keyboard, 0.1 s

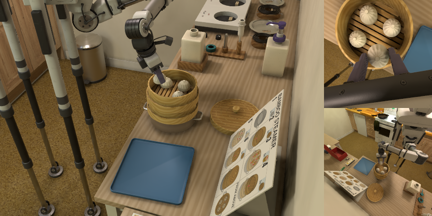R -30 742 1079, 31 94 12, 37 0 -93, 44. Base. Camera 972, -2 64 77, 100 3 0

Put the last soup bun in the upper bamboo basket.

> f1 x1
